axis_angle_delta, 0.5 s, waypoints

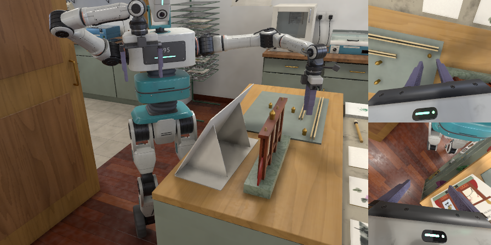R 346 -136 328, 0 0 -100, 0 100 0, 128. L 487 561 133, 0 0 -100, 92 -40 0, 44. Base. Camera 1525 -301 663, -87 24 -42, 28 96 -3

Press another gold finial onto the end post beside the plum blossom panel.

right position: 0.0 0.0 0.0
left position: 0.1 0.0 -5.0
base: 0.0 0.0 0.0
